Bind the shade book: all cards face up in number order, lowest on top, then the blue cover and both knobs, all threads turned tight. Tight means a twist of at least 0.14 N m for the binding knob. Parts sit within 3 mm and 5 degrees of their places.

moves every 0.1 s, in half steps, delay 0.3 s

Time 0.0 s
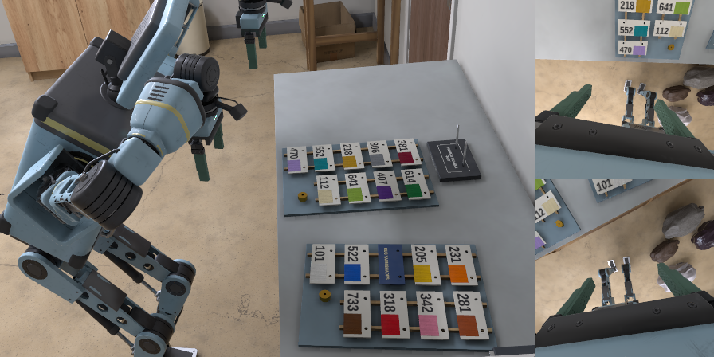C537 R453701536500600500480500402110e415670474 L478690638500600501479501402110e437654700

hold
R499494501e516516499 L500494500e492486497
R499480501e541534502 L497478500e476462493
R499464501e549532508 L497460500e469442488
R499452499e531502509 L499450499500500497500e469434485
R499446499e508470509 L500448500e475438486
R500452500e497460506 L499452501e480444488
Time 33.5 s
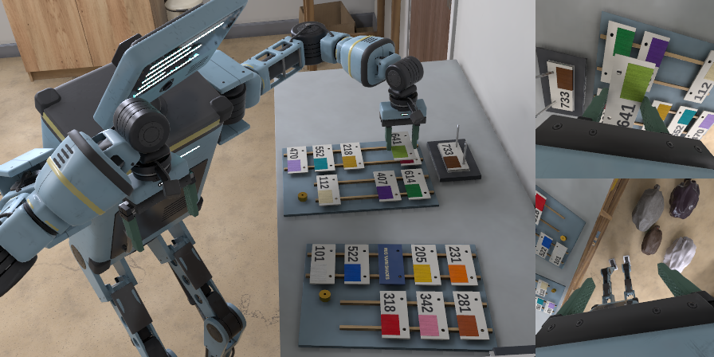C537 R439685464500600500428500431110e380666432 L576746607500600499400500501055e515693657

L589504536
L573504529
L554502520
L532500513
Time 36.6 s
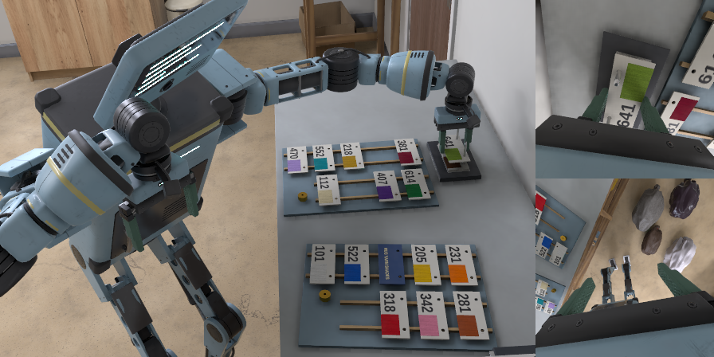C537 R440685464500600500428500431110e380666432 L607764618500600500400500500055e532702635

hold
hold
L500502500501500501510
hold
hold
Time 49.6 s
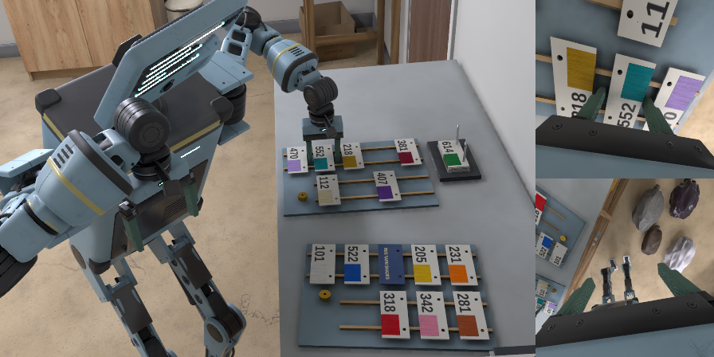C537 R439685464500600500428500431110e380666432 L518770629500600500400500501065e467685679

hold
hold
hold
hold
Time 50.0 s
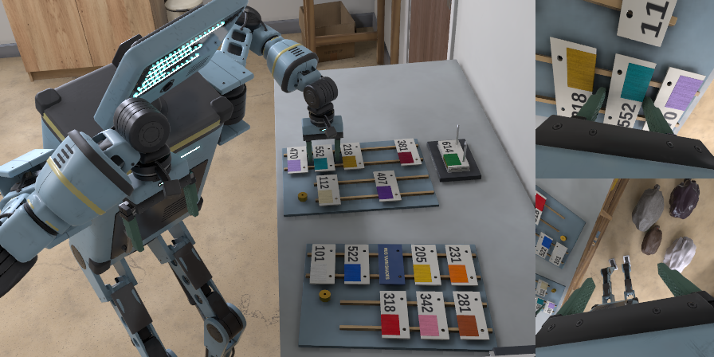C537 R439685464500600500428500431110e380666432 L518770629500600500400500501055e467685679

L500494500500500500492
L501468499
L510444499e487490501
L540440495e516498499
L574448490e555506494
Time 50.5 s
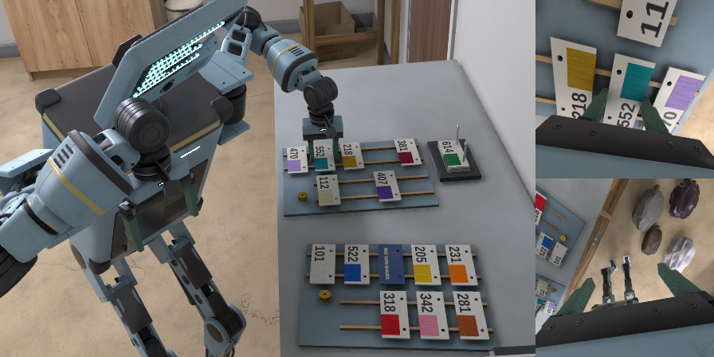C537 R440685464500600500428500431110e380666432 L518768629500600500400500501055e466684679

L595460486e578510488
L601466486e584510483
L599470487e584514477
L598470486
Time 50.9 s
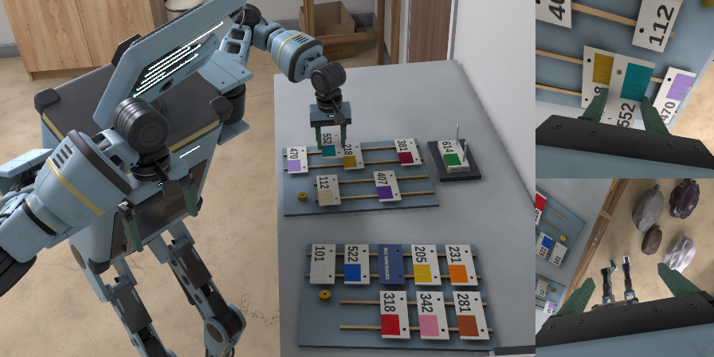C537 R439685464500600500428500431110e380666432 L531755627500600500400500501055e475684677

L601474486
L601476486
L603482486
L603490486
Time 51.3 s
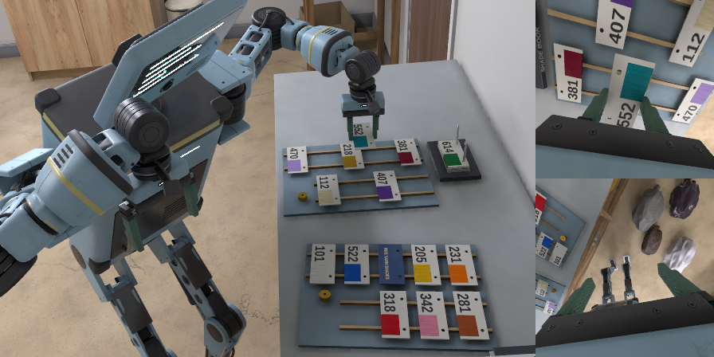C537 R439685464500600500428500431110e380666432 L550750624499600500400499501055e493687672

L605496487501498499500
L606500486
L603504486
L598504488
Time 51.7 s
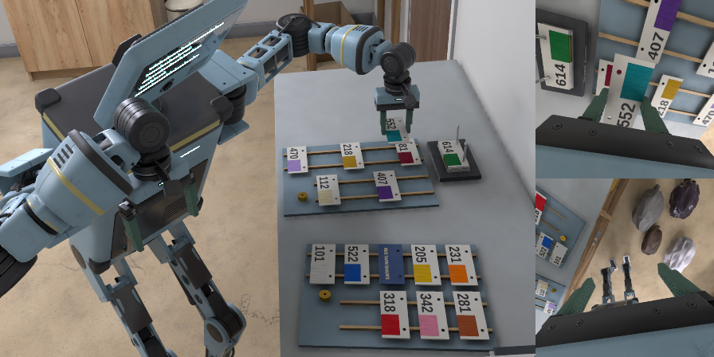C537 R439685464500600500428500431110e380666432 L573746621499600500400499501055e511691661

L581502491
L561502494
L537500498
L521500499
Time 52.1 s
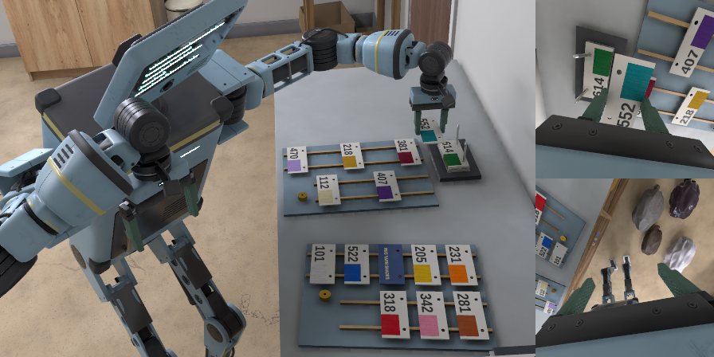C537 R440685464500600500428500431110e380666432 L596747618499600500400499500055e525696646

hold
L504500501
hold
L500500500
